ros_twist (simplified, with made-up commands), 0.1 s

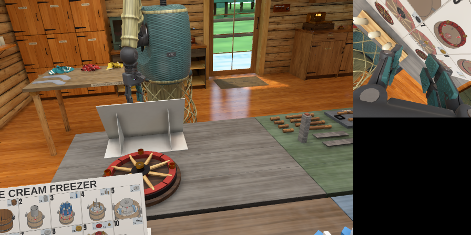R 532 -280 233, 0 0 -100, 41 -91 0, 46. Base. Camera 1771 -343 696, -88 20 -43, 24 97 -5

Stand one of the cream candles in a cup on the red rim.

twist: {linear: {x: -0.179, y: 0.021, z: -0.232}, angular: {x: -0.01, y: -0.02, z: 0.18}}
gripper: {position: 0.046}
cmd_vel: {linear: {x: 0.000, y: 0.000}, angular: {z: 0.00}}
